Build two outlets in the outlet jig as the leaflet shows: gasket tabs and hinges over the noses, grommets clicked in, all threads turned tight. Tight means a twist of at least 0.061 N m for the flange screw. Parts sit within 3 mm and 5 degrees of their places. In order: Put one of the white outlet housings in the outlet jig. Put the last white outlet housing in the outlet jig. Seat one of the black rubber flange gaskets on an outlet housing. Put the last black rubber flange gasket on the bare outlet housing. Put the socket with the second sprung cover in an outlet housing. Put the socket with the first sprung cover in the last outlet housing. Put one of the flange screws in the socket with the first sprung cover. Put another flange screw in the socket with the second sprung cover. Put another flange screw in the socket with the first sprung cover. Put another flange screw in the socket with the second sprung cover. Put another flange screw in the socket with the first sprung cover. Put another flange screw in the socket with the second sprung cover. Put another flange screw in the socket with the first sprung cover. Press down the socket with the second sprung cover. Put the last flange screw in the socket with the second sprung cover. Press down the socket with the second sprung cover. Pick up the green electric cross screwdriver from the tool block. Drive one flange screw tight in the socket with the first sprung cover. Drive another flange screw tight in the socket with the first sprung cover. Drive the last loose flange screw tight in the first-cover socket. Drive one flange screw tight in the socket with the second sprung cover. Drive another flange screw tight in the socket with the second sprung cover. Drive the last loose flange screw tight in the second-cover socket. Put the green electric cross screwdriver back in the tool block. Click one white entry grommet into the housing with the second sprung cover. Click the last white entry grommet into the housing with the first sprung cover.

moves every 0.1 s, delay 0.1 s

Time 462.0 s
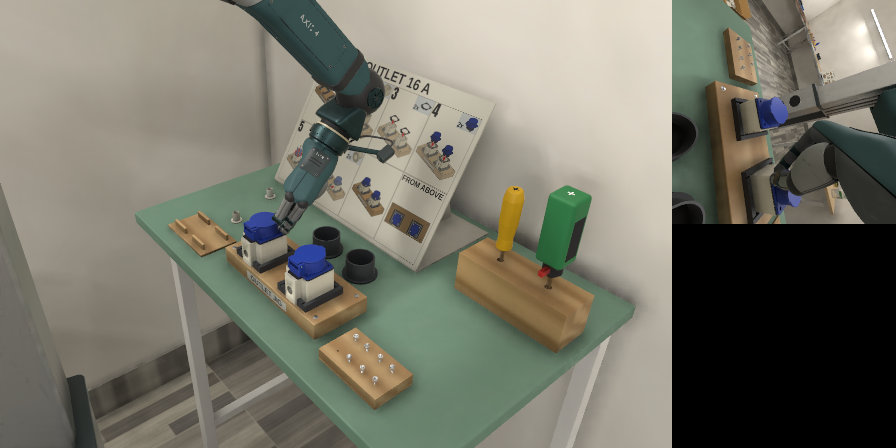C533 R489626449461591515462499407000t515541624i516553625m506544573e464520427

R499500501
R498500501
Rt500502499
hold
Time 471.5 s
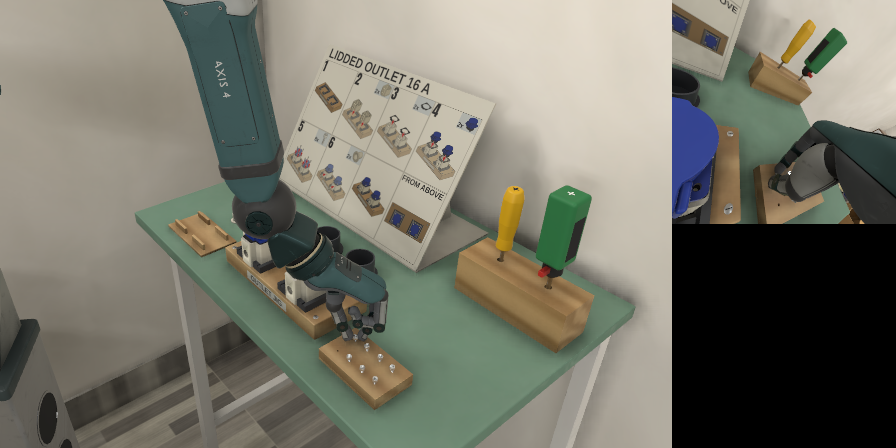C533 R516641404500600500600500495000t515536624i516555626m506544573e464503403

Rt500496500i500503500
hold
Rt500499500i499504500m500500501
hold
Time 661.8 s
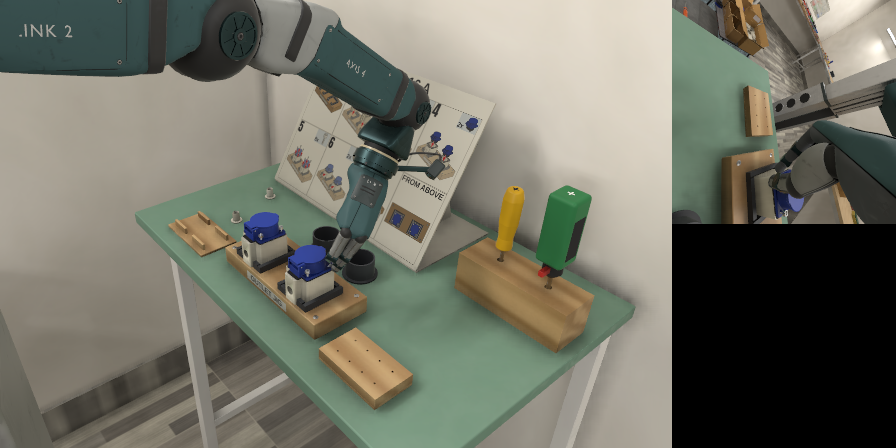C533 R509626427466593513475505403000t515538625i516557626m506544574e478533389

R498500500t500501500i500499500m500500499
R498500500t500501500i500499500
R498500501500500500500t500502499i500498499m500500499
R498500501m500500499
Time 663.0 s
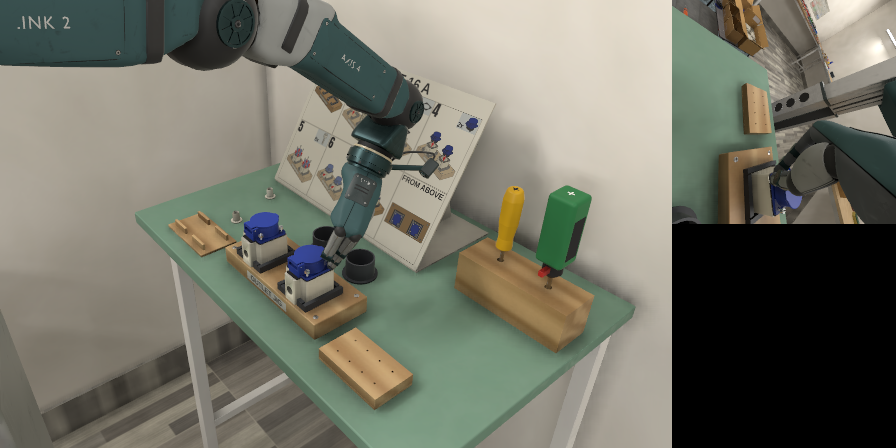C533 R508626427466593513476504403000t515541624i516553626m506544573e478531390

R508492497501501500500t500492500i499508500
R506488498t500490500i499510500m500500502
R504486499500500501500t500493500i499508499m500500501
R503488499500500501500
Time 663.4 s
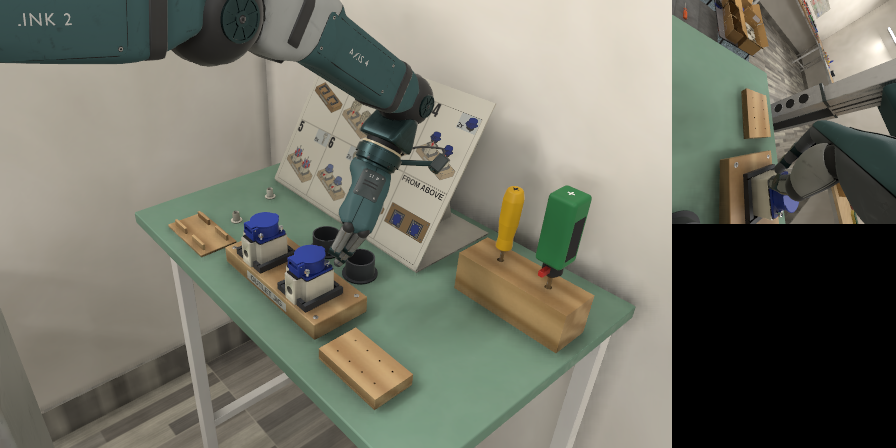C533 R511623426466593514475505403002t515534624i516558626m506544574e479529389

R502493499
hold
hold
hold
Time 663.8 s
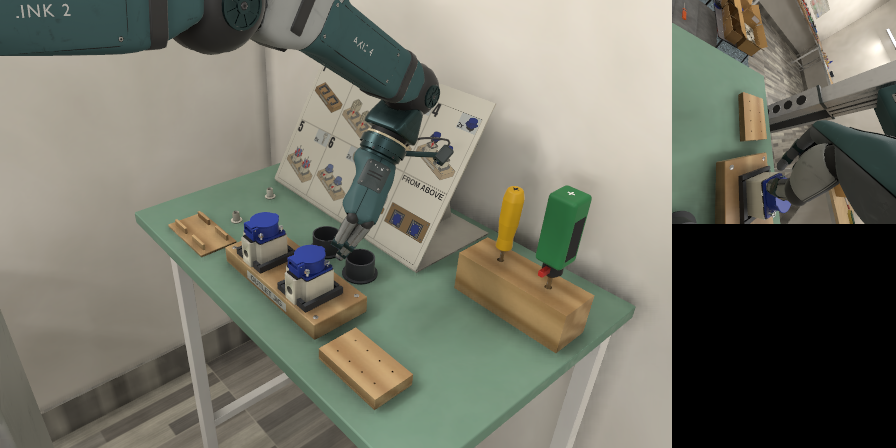C533 R512620426465593514475505403007t515531624i515562625m506544574e480527389

R501500499506493503500t500489500i500512500
R502499497513484506500t500477500i500524500
R504498495519477508500t500476500i500524500
R505498494522472509500
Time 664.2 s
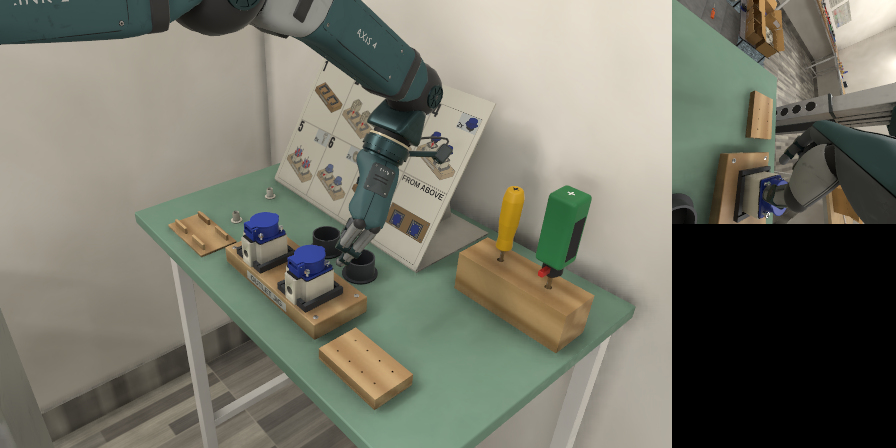C533 R512619425456588520490517402029t515517625i515578626m506544574e481523388

R505498494523468509500
R505498495523466508500
R504498496520468506500
R503498497517471505500
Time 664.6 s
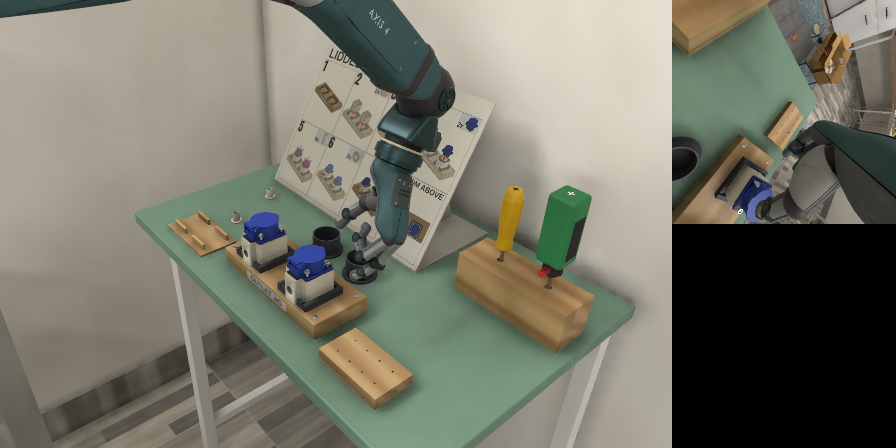C533 R514618423434572521530550419046t515505625i515588626m506544574e484512385

R502498498514475503500
R502498498511479502500
R501499499506488501500
R501499500502496500500
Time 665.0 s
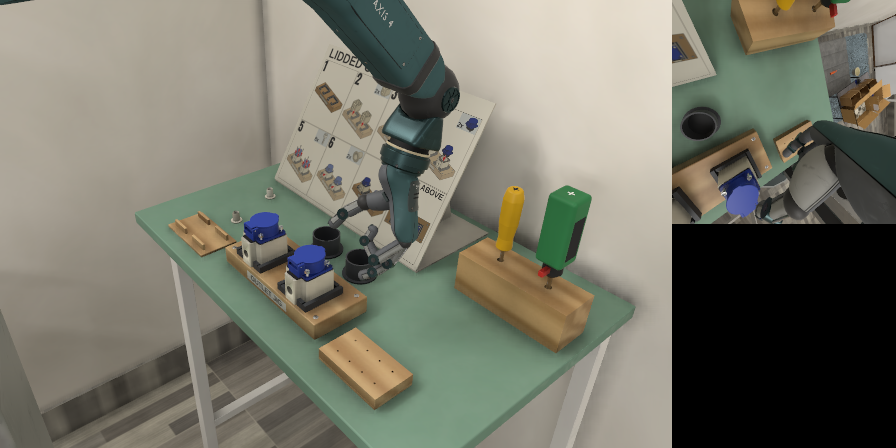C533 R514617421425566509551566444046t515505624i515588626m506544574e485508383

hold
hold
R500486500
R500470500
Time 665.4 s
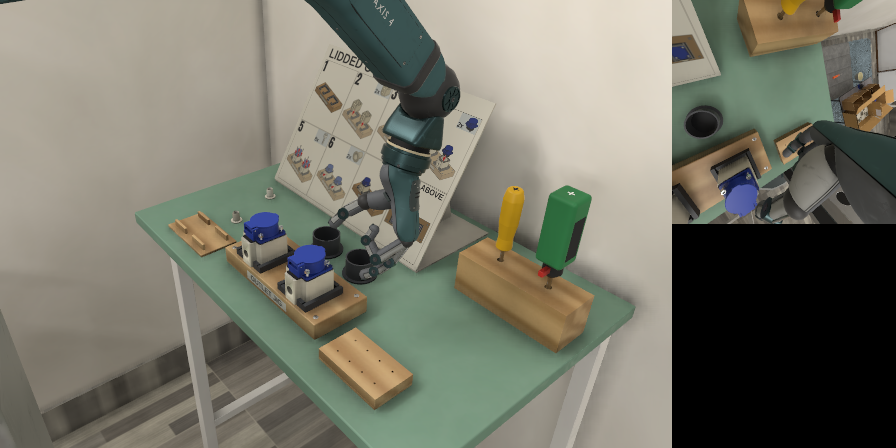C533 R514616421425565508552566446046t515505625i515588626m506544574e485507383

R500456500
R502447499501499500500
R511444499505496498500
R524447499509492495500
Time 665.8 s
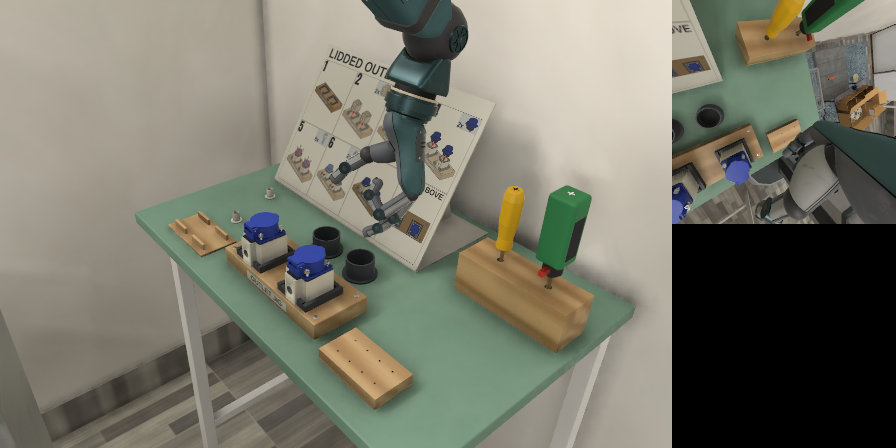C533 R515596421426566509553567448046t515505625i515588626m506544574e483493380

R540465498515486490500
R555483498519480485500
R561494498518476481500
R562498498516475478500
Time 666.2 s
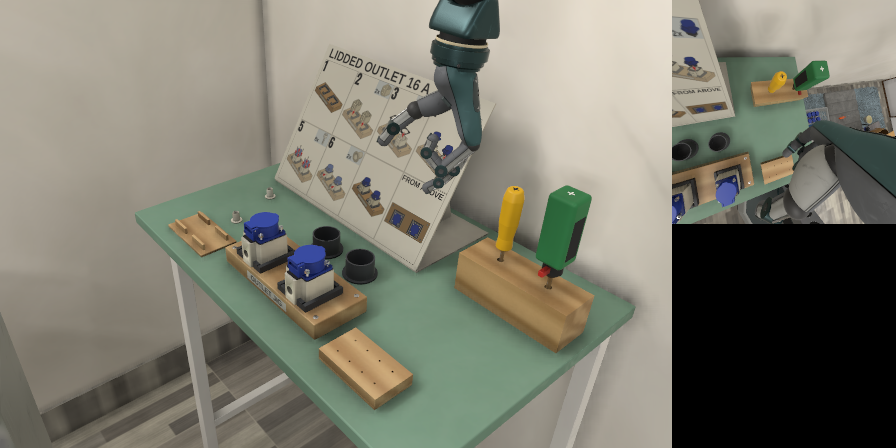C533 R535583421436576509573565479046t515505625i515588626m506544574e483483373

R561499498513475476500
R559499498510475474500
R555500498506476474500
R550500498503479475500
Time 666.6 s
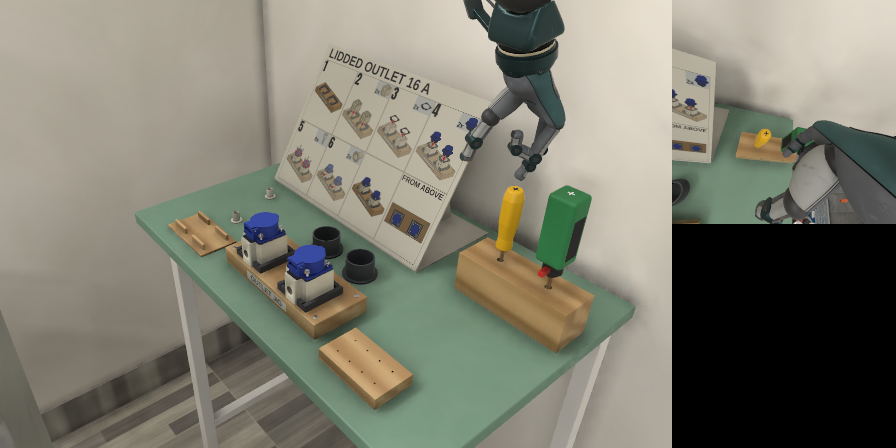C533 R563583421463593504591535521046t515505625i515588626m506544574e488485368

R544502497502482476500
R537505498500486479500
R526511499500490485500
R516515499499494491500
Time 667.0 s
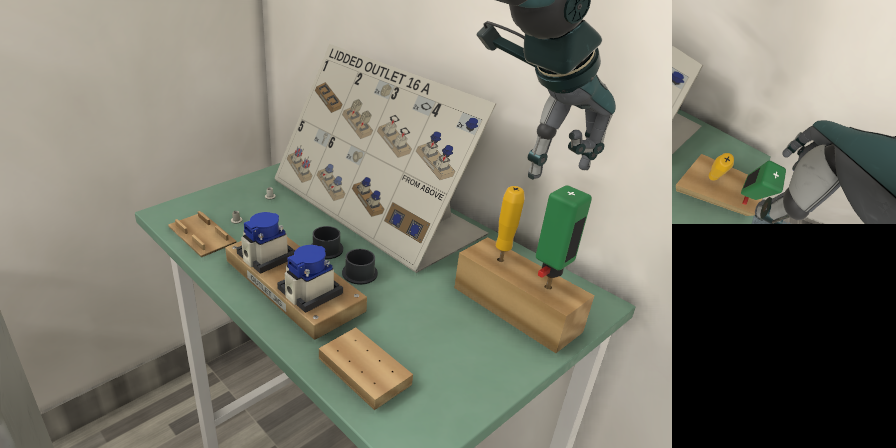C533 R582584420494600500589505545046t515505625i515588626m506544574e492489365

R508511499500497495500
hold
hold
hold
